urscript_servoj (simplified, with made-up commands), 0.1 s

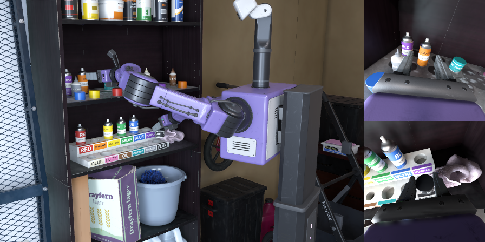R joints 77 36 93 111 -14 110 55, 601 -130 965, 80 -24 -54, -29 -96 0, 44. L joints 121 46 70 100 14 52 72, 709 176 1238, 99 -10 -8, -10 -99 0, 55. Torso joints 726. Base. Camera -499 1412 1422, 52 -83 -22, -85 -53 0
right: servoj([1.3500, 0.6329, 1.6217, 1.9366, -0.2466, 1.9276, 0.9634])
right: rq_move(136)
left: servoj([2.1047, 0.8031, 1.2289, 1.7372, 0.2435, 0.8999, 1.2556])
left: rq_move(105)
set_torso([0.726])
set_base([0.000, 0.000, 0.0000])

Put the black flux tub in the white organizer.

right: servoj([1.3298, 0.6131, 1.6513, 1.8572, -0.1925, 1.8624, 0.9573])
right: rq_move(162)
left: servoj([2.0906, 0.7347, 1.2339, 1.6479, 0.2606, 0.8888, 1.2539])
